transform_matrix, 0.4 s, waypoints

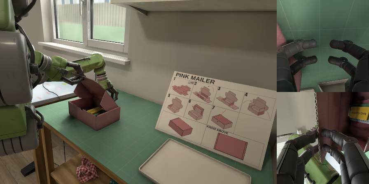R 398 53 215, 89 1 -45, -45 -1 -89, 0, tips 18 -9 146, 18 4 145, -18 5 145, -18 -9 146. L 599 70 19, 15 -29 -95, 99 6 13, 22, tips 19 19 131, 18 -19 131, -18 -19 130, -18 19 130. Base. Camera 8 -584 417, 75 57 -33, 63 -77 9
right matrix: 0.012 -0.447 0.894 0.398 -1.000 -0.006 0.011 0.053 0.001 -0.894 -0.447 0.215; gripper: 0.000; thumb: 0.018 -0.009 0.146; index: 0.018 0.004 0.145; middle: -0.018 0.005 0.145; ring: -0.018 -0.009 0.146
left matrix: -0.016 0.989 0.145 0.599 0.957 0.057 -0.286 0.070 -0.291 0.134 -0.947 0.019; gripper: 0.022; thumb: 0.019 0.019 0.131; index: 0.018 -0.019 0.131; middle: -0.018 -0.019 0.130; ring: -0.018 0.019 0.130
base: 0.000 0.000 0.000

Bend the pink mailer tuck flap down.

right matrix: 0.010 -0.173 0.985 0.398 -1.000 -0.008 0.009 0.053 0.006 -0.985 -0.173 0.195; thumb: 0.018 0.008 0.137; index: 0.018 -0.018 0.132; middle: -0.018 -0.018 0.133; ring: -0.018 0.016 0.132
left matrix: -0.016 0.989 0.145 0.599 0.956 0.057 -0.286 0.070 -0.291 0.134 -0.947 0.019; thumb: 0.019 0.020 0.130; middle: -0.018 -0.019 0.131
